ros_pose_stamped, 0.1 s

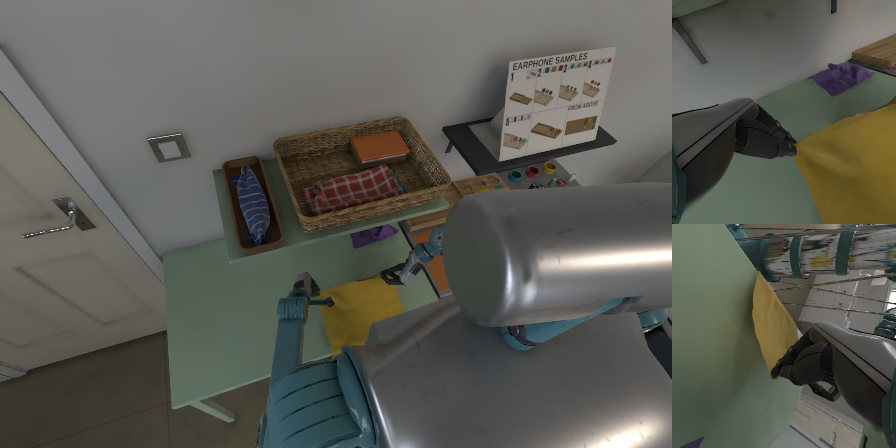R 389 -122 117, 54 46 -70, -79 57 -24, 0, tips 10 50 121, 20 40 122, 3 54 127. L 396 122 118, 0 -41 -91, -100 0 0, 0, tips 15 -42 126, 22 -49 125, 6 -47 125. Base. Camera -12 260 1095, 53 -24 -81, -33 -94 6
right_pose: {position: {x: 0.3887, y: -0.1218, z: 0.1165}, orientation: {x: -0.461, y: 0.800, z: 0.069, w: 0.378}}
right_gripper: {position: 0.0000}
right_thumb: {thumb_x: 0.0102, thumb_y: 0.0503, thumb_z: 0.1214}
right_index: {index_x: 0.0200, index_y: 0.0404, index_z: 0.1218}
right_middle: {middle_x: 0.0032, middle_y: 0.0536, middle_z: 0.1270}
left_pose: {position: {x: 0.3962, y: 0.1218, z: 0.1176}, orientation: {x: 0.692, y: -0.690, z: 0.148, w: 0.150}}
left_gripper: {position: 0.0000}
left_thumb: {thumb_x: 0.0154, thumb_y: -0.0418, thumb_z: 0.1256}
left_index: {index_x: 0.0217, index_y: -0.0492, index_z: 0.1253}
left_middle: {middle_x: 0.0064, middle_y: -0.0473, middle_z: 0.1254}
base: {forward: 0.0000, left: 0.0000, turn_left: 0.000}

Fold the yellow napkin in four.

right_pose: {position: {x: 0.3927, y: -0.1232, z: 0.1137}, orientation: {x: -0.461, y: 0.797, z: 0.063, w: 0.386}}
right_thumb: {thumb_x: 0.0179, thumb_y: 0.0692, thumb_z: 0.1122}
right_index: {index_x: 0.0184, index_y: 0.0303, index_z: 0.1160}
right_middle: {middle_x: 0.0049, middle_y: 0.0408, middle_z: 0.1205}
left_pose: {position: {x: 0.4034, y: 0.1212, z: 0.1156}, orientation: {x: 0.692, y: -0.690, z: 0.148, w: 0.150}}
left_thumb: {thumb_x: 0.0181, thumb_y: -0.0725, thumb_z: 0.1120}
left_index: {index_x: 0.0185, index_y: -0.0298, index_z: 0.1158}
left_middle: {middle_x: 0.0051, middle_y: -0.0380, middle_z: 0.1202}
base: {forward: -0.0001, left: 0.0000, turn_left: 0.000}
